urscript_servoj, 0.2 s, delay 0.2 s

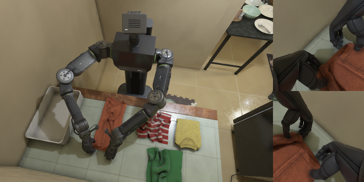R joints 98 34 -121 76 90 -33 37, 653 -169 874, -8 13 -99, 98 21 -5, 36, tips 13 15 105, 18 63 105, 4 63 105, -11 64 102, -23 66 92. L joints 91 0 -112 49 89 -41 42, 668 -62 875, -9 -12 -99, -96 28 5, 36, tips 13 -15 104, 18 -63 105, 3 -64 105, -10 -64 102, -23 -65 92. Torso joints 677. Base. Camera 750 102 1909, -46 -5 -89, -15 99 2
servoj([1.7165, 0.5969, -2.1077, 1.3199, 1.5724, -0.5789, 0.6450]) # right
rq_move(141) # right
set_thumb([0.013, 0.015, 0.105]) # right
set_index([0.018, 0.063, 0.105]) # right
set_middle([0.004, 0.063, 0.105]) # right
set_ring([-0.011, 0.064, 0.102]) # right
set_little([-0.023, 0.066, 0.092]) # right
servoj([1.5800, 0.0002, -1.9632, 0.8534, 1.5569, -0.7217, 0.7386]) # left
rq_move(141) # left
set_thumb([0.013, -0.015, 0.104]) # left
set_index([0.018, -0.063, 0.105]) # left
set_middle([0.003, -0.064, 0.105]) # left
set_ring([-0.010, -0.064, 0.102]) # left
set_little([-0.023, -0.065, 0.092]) # left
set_torso([0.677])
set_base([0.000, 0.000, 0.0000])

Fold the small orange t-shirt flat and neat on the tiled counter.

servoj([1.7196, 0.6044, -2.1147, 1.3393, 1.5563, -0.5748, 0.6659]) # right
rq_move(177) # right
set_thumb([0.013, 0.021, 0.104]) # right
set_index([0.018, 0.057, 0.105]) # right
set_middle([0.004, 0.057, 0.105]) # right
set_ring([-0.011, 0.056, 0.102]) # right
set_little([-0.023, 0.060, 0.092]) # right
servoj([1.5866, 0.0125, -1.9706, 0.8846, 1.5430, -0.7168, 0.7650]) # left
rq_move(180) # left
set_thumb([0.013, -0.021, 0.104]) # left
set_index([0.018, -0.054, 0.105]) # left
set_middle([0.003, -0.057, 0.105]) # left
set_ring([-0.010, -0.057, 0.102]) # left
set_little([-0.023, -0.057, 0.092]) # left
